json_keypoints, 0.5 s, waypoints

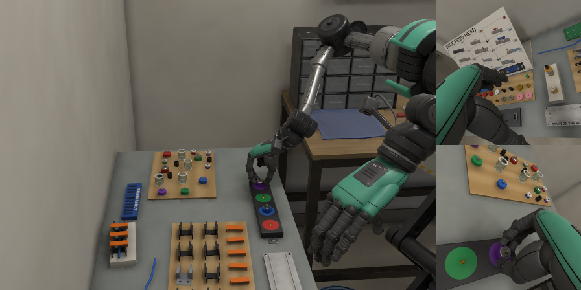R 353 -413 36, 1 1 -100, 51 -86 0, 17, tips 14 30 124, 24 62 126, 6 62 125, -10 43 56, -22 42 51. L 564 191 322, 0 0 -100, -100 0 0, 96, tips 15 12 123, 21 -106 124, 4 -106 125, -13 -107 122, -28 -104 102. Base. Camera 1029 693 827, -39 -79 -47, -90 44 0
{"right": {"points": [351.2, -414.9, 155.9, 343.3, -397.7, 36.0, 361.9, -429.3, 35.8], "thumb": [14.0, 30.2, 124.2], "index": [24.4, 62.2, 125.8], "middle": [6.0, 61.6, 125.0], "ring": [-9.9, 42.8, 55.9], "little": [-21.8, 41.5, 51.2]}, "left": {"points": [564.5, 191.6, 441.6, 506.4, 191.4, 321.6, 622.4, 191.4, 321.5], "thumb": [15.1, 12.0, 123.1], "index": [21.1, -105.7, 124.2], "middle": [4.0, -106.2, 125.3], "ring": [-12.5, -106.9, 121.5], "little": [-28.1, -104.4, 102.2]}, "base": [0.0, 0.0, 0.000]}

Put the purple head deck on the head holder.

{"right": {"points": [351.5, -412.6, 155.5, 358.4, -403.2, 35.6, 346.5, -421.8, 35.5], "thumb": [18.1, 47.5, 119.1], "index": [21.9, 51.5, 123.0], "middle": [6.3, 53.8, 122.2], "ring": [-10.0, 43.1, 55.7], "little": [-21.1, 40.6, 51.9]}, "left": {"points": [564.2, 191.2, 441.6, 506.1, 191.2, 321.6, 622.1, 191.2, 321.6]}, "base": [-0.2, 0.2, 0.000]}
